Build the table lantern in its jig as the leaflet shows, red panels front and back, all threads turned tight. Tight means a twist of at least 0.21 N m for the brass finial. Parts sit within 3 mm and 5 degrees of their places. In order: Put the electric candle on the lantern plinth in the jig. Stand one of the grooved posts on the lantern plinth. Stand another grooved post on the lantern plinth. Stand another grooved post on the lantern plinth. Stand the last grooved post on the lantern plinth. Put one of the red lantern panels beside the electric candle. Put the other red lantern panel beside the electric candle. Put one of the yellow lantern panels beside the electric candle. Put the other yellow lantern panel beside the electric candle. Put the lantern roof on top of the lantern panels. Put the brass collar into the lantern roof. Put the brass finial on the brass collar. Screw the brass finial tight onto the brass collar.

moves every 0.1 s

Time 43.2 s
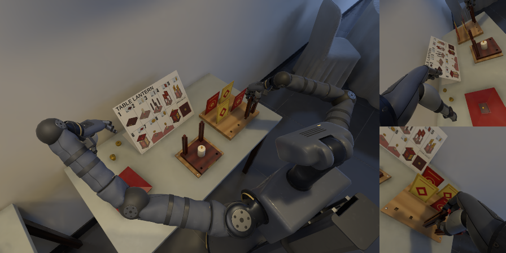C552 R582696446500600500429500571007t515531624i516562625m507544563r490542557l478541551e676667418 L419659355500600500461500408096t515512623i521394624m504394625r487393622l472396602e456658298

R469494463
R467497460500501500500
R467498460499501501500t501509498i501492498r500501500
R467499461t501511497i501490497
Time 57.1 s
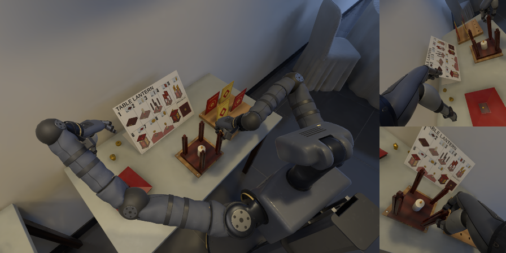C552 R536695387497600499434499575006t516533624i515563625m507545563r490543556l478542551e613648424 L418659355500600500461500408096t515512623i521394624m504394625r487393622l472396602e456658298

R501501500501491500500
R501502500501490500500
R500504500500493500500
R500504500500496500500
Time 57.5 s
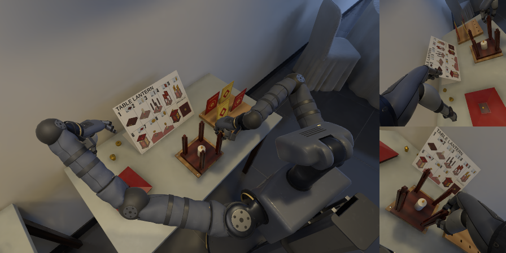C552 R536697387498600500425498566006t516533624i515563625m507545563r490543556l478542551e615651426 L418659355500600500461500408096t515512623i521394624m504394625r487393622l472396602e456658298

R500503500
hold
hold
hold
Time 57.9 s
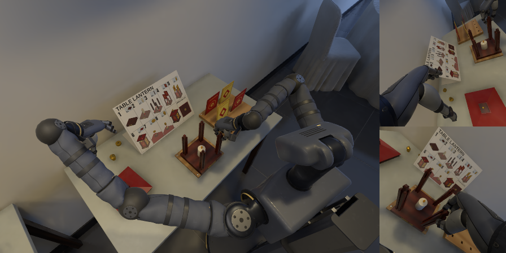C552 R536697387498600500424498565006t516533624i515563625m507545563r490543556l478542551e616651426 L418659355500600500461500408096t515512623i521394624m504394625r487393622l472396602e456658298

R500500500
R499501499
R499503499
R499504500
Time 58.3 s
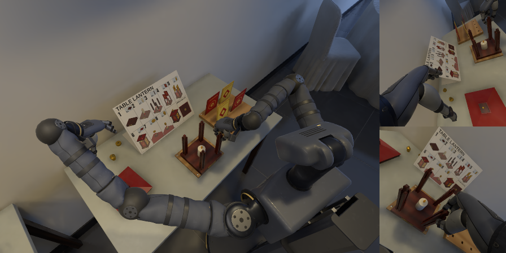C552 R536698387498600500424498565006t516533624i515563625m507545563r490543556l478542551e615652426 L418659355500600500461500408096t515512623i521394624m504394625r487393622l472396602e456658298

R500505500
R500505500
R500505500t499507498
R500505500
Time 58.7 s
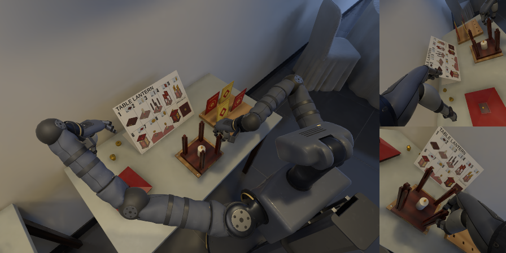C552 R535700387498600500424498565006t515533624i515563625m507545563r490543556l478542551e615653426 L418659355500600500461500408096t515512623i521394624m504394625r487393622l472396602e456658298

hold
hold
hold
R501502500
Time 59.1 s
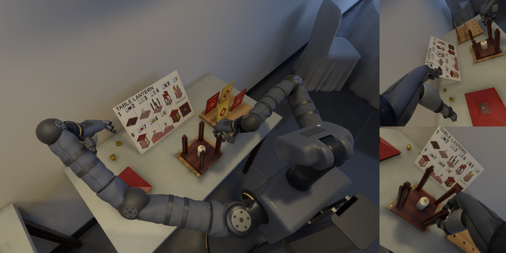C552 R535701387498600500424498565006t514533624i515563625m507545563r490543556l478542551e615653426 L418659355500600500461500408096t515512623i521394624m504394625r487393622l472396602e456658298

R500504500t501505499i501493498
R500503500t500502500i500498500
Rt500499500i500501500
Rt500498500i500502500
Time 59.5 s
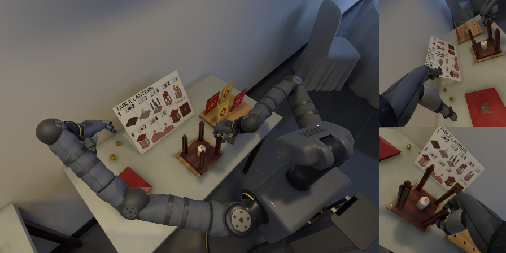C552 R535702387498600500424498565008t514531624i515564626m507545563r490543556l478542551e615654427 L418659355500600500461500408096t515512623i521394624m504394625r487393622l472396602e456658298

Rt500497500i500503500
Rt500496500i500504500
Rt500494500i500504500m500499505r500500503l501498502
Rm500499506r500499504l500499503
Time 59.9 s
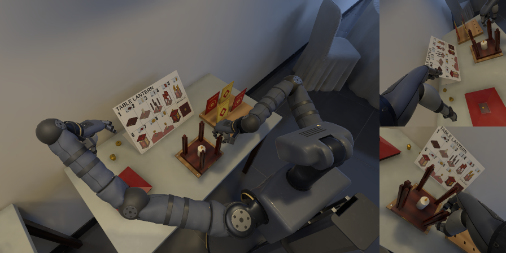C552 R535702387498600500424498565015t514526624i515569626m507544565r490542558l478541552e615654427 L418659355500600500461500408096t515512623i521394624m504394625r487393622l472396602e456658298

Rt501497500m499500507r500498507l501498506
Rm499500506r500500504l500499504
R500496500m500500505r500501503l500500502
R500488500r500500502l500500502
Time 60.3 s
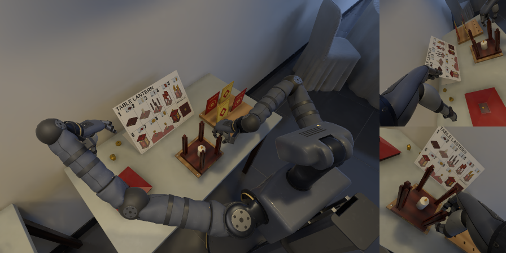C552 R535701387498600500424498565017t515524624i515570626m506543573r490542563l478540557e615654427 L418659355500600500461500408096t515512623i521394624m504394625r487393622l472396602e456658298

R500478500m500500502r500500502
R501469500e505481495
R501468499r500499501l501500501
R500476499
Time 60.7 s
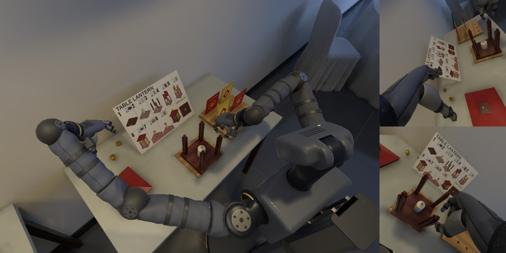C552 R536689386497600500424498565017t515524624i515570626m506543574r490541565l479539559e616647425 L418659355500600500461500408096t515512623i521394624m504394625r487393622l472396602e456658298

R500487500r500499501
R500494501l500500501
hold
hold
hold
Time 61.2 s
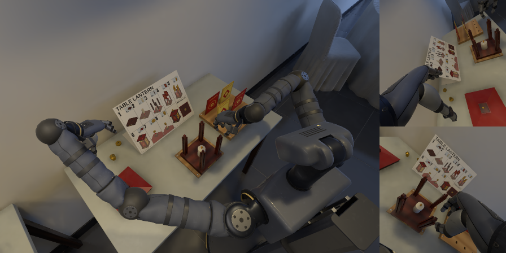C552 R536686387498600500424498565017t515524624i515570626m506543574r490540566l478539560e616645424 L418659355500600500461500408096t515512623i521394624m504394625r487393622l472396602e456658298

Rt500499500i500501500
Rt500492502i500510502m500501508r500499504l501499501
Rt500480502i502522502m498512533r500499521l502496511
Rt500472500i503528499m497541547r498522548l499507535
Rt500473497i505523496m498554537r496554549l495539546
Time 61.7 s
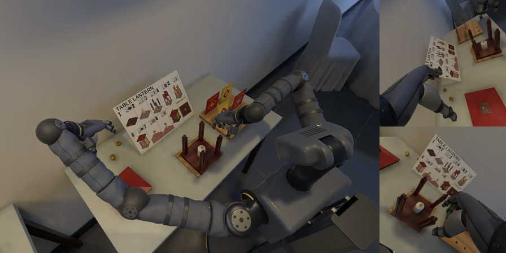C552 R536686387498600500424498565055t515505626i517592627m504557610r489541594l480536577e616645424 L418659355500600500461500408096t515512623i521394624m504394625r487393622l472396602e456658298

Ri504513497m500544516r498564529l491565528
Rm501525502r500538506l494549507
Rm500512499r501516498l499524495
Rm500505500r500507498l500509496
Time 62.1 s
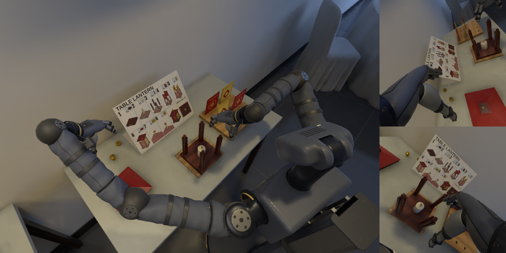C552 R536686387498600500424498565096t515488623i521606624m504604625r487601622l472598606e616645424 L418659355500600500461500408096t515512623i521394624m504394625r487393622l472396602e456658298

R502501504t500507501i500493501m500491500r500495499l501492503
R507502514t500511501i500488501m500487500r500488500
R513504526501501500500t500515501i500487500m500488500r500488500
R518506539501502501500t500512500i500489500m500488500r500488500l500491501
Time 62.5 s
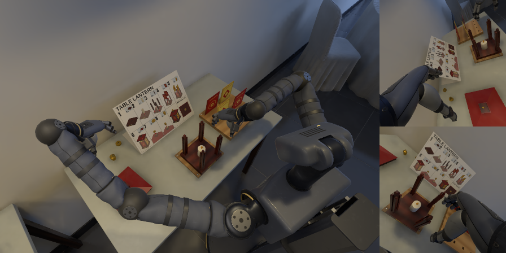C552 R538687392498600500425498566079t515500624i521593625m504594625r487593622l473591608e622648426 L418659354500600500461501408096t515512623i521394624m504394625r487393622l472396602e456658298

R522507547t500512500i500488500m500488500r500488500l500486501
R523508549500501500500t500513500i500488500m500488500r500488500l500487500e547516505
R523508549501501500500t500512500i500489500m500488500r500488500l500489500
R523507549501502501500t500510500i500488500m500488500r500488500l500496500
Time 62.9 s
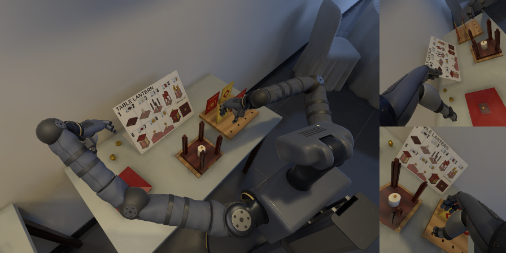C552 R548691413497600501426497567048t515515625i521578625m504578625r487578622l472574609e642655428 L418659355500600500461500408096t515512623i521394624m504394625r487393622l472396602e456658298

R523507549501502501500t500509500i500488500m500488500r500489500l500495500
R523507549t500509500i500495500m500495500r500495500l500496500
R523508549501501500500t500503500i500496500m500496500r500497500
R522508549501502500500t500504500
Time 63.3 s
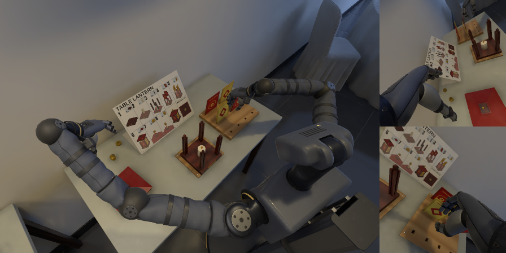C552 R557693432496600502427496568028t515525625i521568626m504568625r487568622l472570609e657663427 L418659355500600500461500408096t515512623i521394624m504394625r487393622l472396602e456658298

R522507548501502500500t500503499i500496499e523507493
R523507548t500502500i500499500
R523507548502501501500i500501500
R522508546502502501500
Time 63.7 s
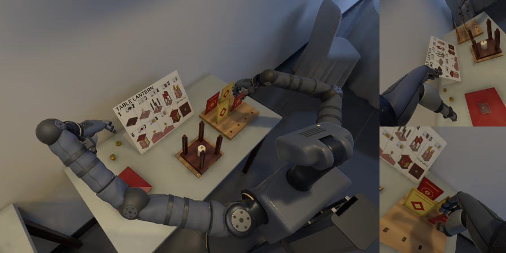C552 R567697454496600503428495570023t515527624i521565625m504566625r487567622l472569609e666667424 L418659355500600500461500408096t515512623i521394624m504394625r487393622l472396602e456658298

R518506539
R512504527
R507502515
hold
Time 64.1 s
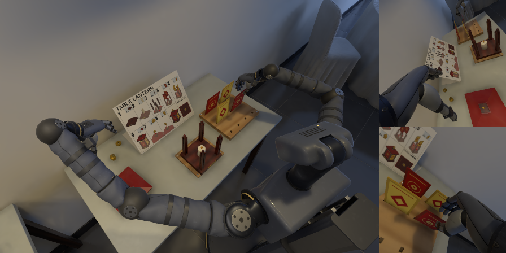C552 R574699469496600504429494570024t515527625i521567625m504566625r487567622l472569609e668669423 L418659355500600500461500408096t515512623i521394624m504394625r487393622l472396602e456658298

R501500501
hold
hold
hold
R499505500500501500500t500502500m500499500r500497500l500496500
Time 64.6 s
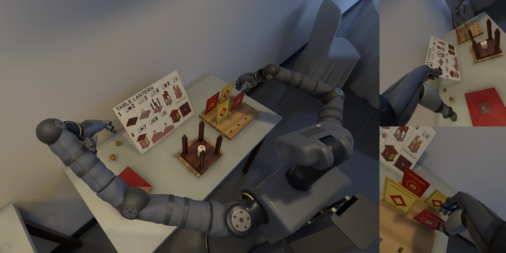C552 R574699469496600504429494571024t515527625i521567625m504566625r487567622l472569609e668669423 L418659355500600500461500408096t515512623i521394624m504394625r487393622l472396602e456658298

R498512500t500506498i500497499m500498499
R498518501500501500500t500503500i500497500m500497500r500497500
R499519501t500502500i500499500m500499500r500496500l500497500
R500517501t500505499i500498500m500499500l500497500
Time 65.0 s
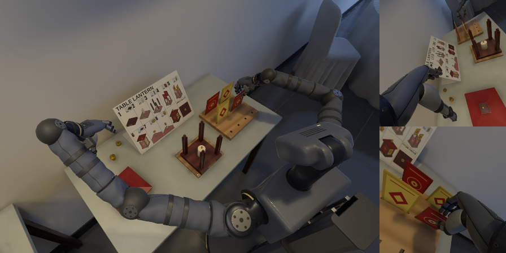C552 R573706470496600504430494572018t515531624i521564625m504564625r487563622l472565609e668671423 L418659355500600500461500408096t515512623i521394624m504394625r487393622l472396602e456658298

R500511500t500503500i500496500m500495500r500495500l500495500
R500505500t500503500r500495500l500494500
R500501500t500501501i500496500m500495500r500495500l500494500
Rt500503500i500496500m500495500r500495500l500494500
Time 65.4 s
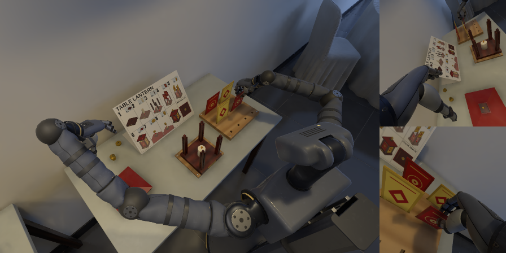C552 R573709470496600505430494572009t515535624i521559625m504558625r487556622l472557609e668673423 L418659355500600500461500408096t515512623i521394624m504394625r487393622l472396602e456658298

Rt500503500i500496500m500495500r500495500l501495500
Rt500504500i500496500m500495500r500496500
Rt499500500i500496500m500495500r500499500
Rt500499500i500495500
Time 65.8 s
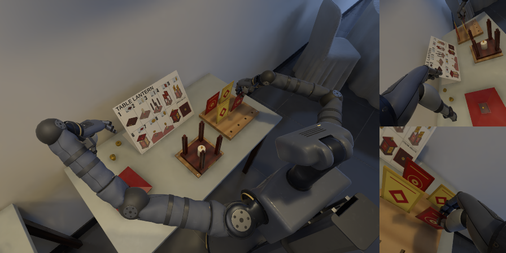C552 R573709470496600505430494572003t515536625i521555625m504553626r487553622l473553609e668673423 L418659355500600500461500408096t515512623i521394624m504394625r487393622l472396602e456658298

Ri500495500m500500499
Rt501507498i500499499m500499499r500498499l500497500
Rt501512497i500499498
Rt501513497i500498498m500497499
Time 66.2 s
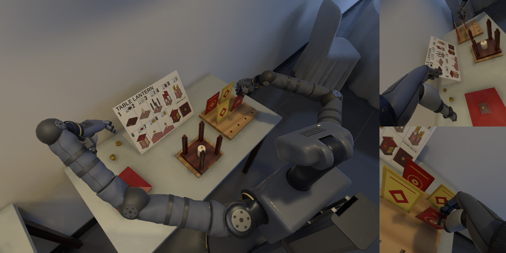C552 R573709470496600505430494571001t515537624i521553624m504553626r487552622l472551610e668673423 L418659355500600500461500408096t515512623i521394624m504394625r487393622l472396602e456658298

Rt500511497m500496498
R500499500r501498499
R500491500e499492500
R501480499e499490500
R501467498e496489501
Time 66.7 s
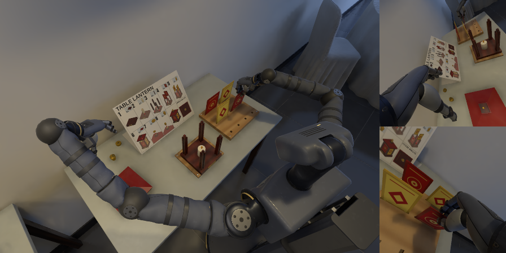C552 R574705470496600504430494571000t515537625i521553624m504552625r488552622l472551610e668670423 L418659355500600500461500408096t515512623i521394624m504394625r487393622l472396602e456658298

R499460496e495486501
R494458486
R489460473499500499500
R485464464
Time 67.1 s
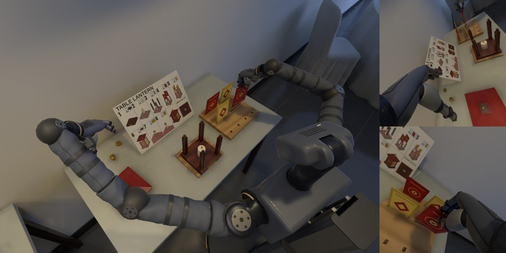C552 R571688463496600504430494572000t515538624i521554625m504552625r488551621l473550609e665664424 L418659355500600500461500408096t515512623i521394624m504394625r487393622l472396602e456658298

R483468460
R482472457
R482474457499500499500
R481475457e478477501
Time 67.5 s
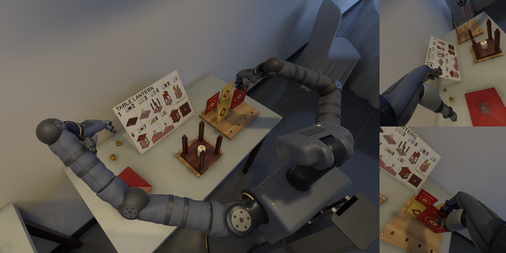C552 R564676448496600504430495572000t515538624i521554625m504552625r488551621l473550609e658657425 L418659355500600500461500408096t515512623i521394624m504394625r487393622l472396602e456658298

R479476457499500499500e475475500
R475477458e470476500
R472478460499500499500e465476499
R468480462e461475496
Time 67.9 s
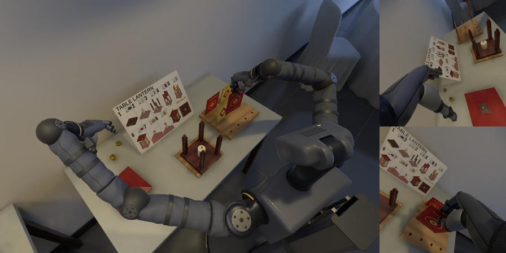C552 R554666429498600503430496572000t515538624i521554625m504552625r488551621l473550609e645646425 L418659355500600500461500408096t515512623i521394624m504394625r487393622l472396602e456658298

R465482464
R461485467499500500500
R459487470
R456490473499500499500
